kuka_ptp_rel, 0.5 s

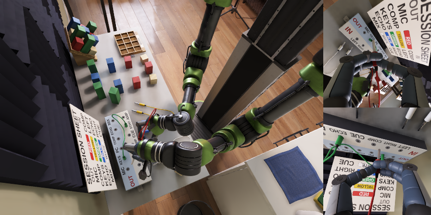R joints -39 6 95 -62 -98 -52, 556 -47 914, 64 -9 -76, -4 99 -15, 0, tips 0 -9 129, 12 1 127, -12 12 132. L joints -8 17 108 44 -72 140, 626 29 1062, 28 -35 -89, 51 -74 45, 0, tips 0 7 126, 12 2 128, -12 -14 132. Torso joints 673. Base. Camera 679 177 1747, -32 -32 -89, -80 60 7

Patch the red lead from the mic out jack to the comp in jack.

R: PTP_REL {A1 3.68, A2 4.41, A3 -5.17, A4 1.54, A5 -1.88, A6 0.56}
L: PTP_REL {A1 3.34, A2 3.53, A3 -11.96, A4 6.61, A5 1.35, A6 9.11}
